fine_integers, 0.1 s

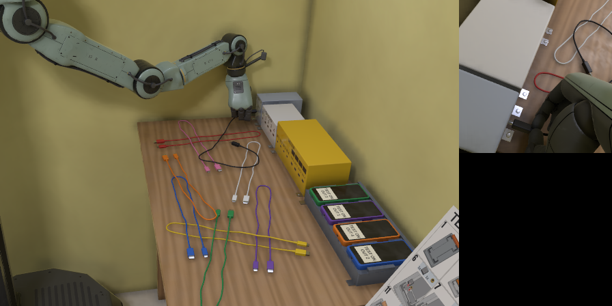R 779 203 33, 29 45 -84, -21 -83 -52, 0, tips 22 46 129, 25 64 131, 8 52 86, -13 48 76. Base. Camera 123 -1372 830, 31 81 -49, 94 -33 5
77907,20301,3330,-25790,3892,-3090,0,2199,4563,12850,2511,6380,13084,814,5234,8577,-1349,4844,7601,0,0,0

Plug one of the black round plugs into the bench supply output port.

77963,20293,3328,-25791,3892,-3108,0,2301,5167,12551,2614,5775,12777,815,5237,8357,-1349,4944,7501,2,0,-1
